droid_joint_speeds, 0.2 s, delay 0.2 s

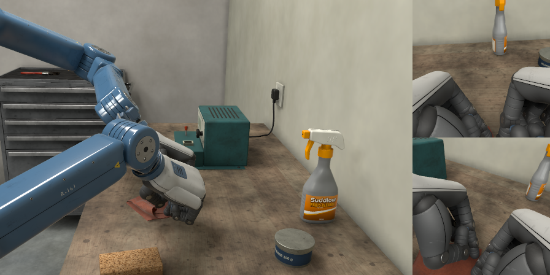R joints 39 31 -50 102 51 -62 41, 707 -2 19, -21 41 -89, 94 33 -8, 0, tips 30 62 114, 24 68 177, 9 62 106, -14 57 94, -32 55 85. L joints 63 38 -87 112 24 -69 118, 730 35 20, 14 -46 -88, -91 -40 6, 0, tips 30 -63 114, 25 -66 176, 9 -62 106, -14 -57 94, -31 -55 85. Torso joints 468. Camera 762 -856 469, 3 95 -30, 100 -2 4

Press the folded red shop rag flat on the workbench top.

[0.01, 0.00, 0.00, 0.00, 0.01, -0.01, 0.00, 1.00, 0.000, 0.000, 0.000, 0.000, 0.000, 0.000, 0.000, 0.000, 0.000, 0.000, 0.000, 0.000, 0.000, 0.000, 0.000, 0.01, 0.00, 0.01, 0.01, 0.01, -0.01, -0.01, 1.00, 0.000, 0.000, 0.000, -0.004, -0.006, 0.000, 0.000, 0.000, 0.000, 0.000, 0.000, 0.000, 0.000, 0.000, 0.000, -0.001]
